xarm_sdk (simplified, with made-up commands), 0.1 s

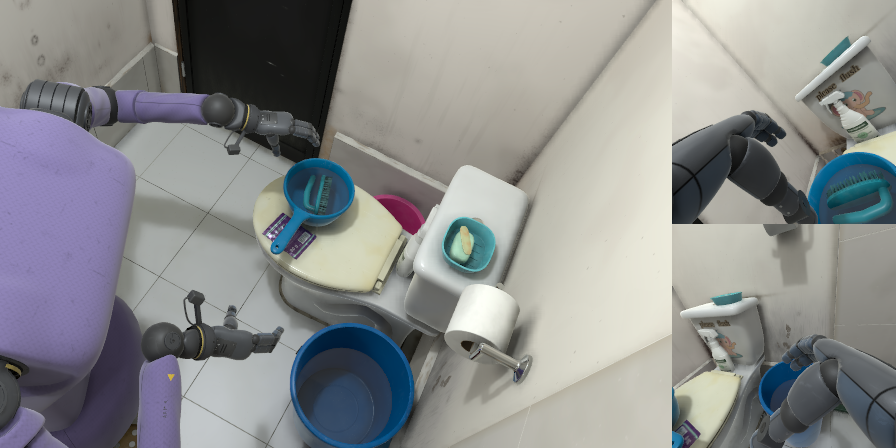R 570 -37 236, 34 67 -66, 89 -47 -1, 83, tips 17 -11 104, 26 92 106, 7 92 106. L 641 409 234, 55 2 -84, -83 -6 -55, 83, tips 17 12 104, 26 -92 106, 7 -92 106. Camera 558 -433 1310, 14 50 -85, 99 -1 16
right.set_servo_cartesian([569.6, -36.9, 235.7, -179.2, -48.7, 61.7])
right.set_gripper_position(850)
right.move_thumb(17.1, -11.1, 104.1)
right.move_index(26.3, 91.8, 106.5)
right.move_middle(7.2, 91.8, 106.5)
left.set_servo_cartesian([640.7, 409.4, 234.1, -146.7, -0.9, -86.3])
left.set_gripper_position(850)
left.move_thumb(16.8, 11.5, 103.9)
left.move_index(26.3, -92.4, 106.4)
left.move_middle(7.2, -92.4, 106.4)

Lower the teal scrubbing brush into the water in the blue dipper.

finish()
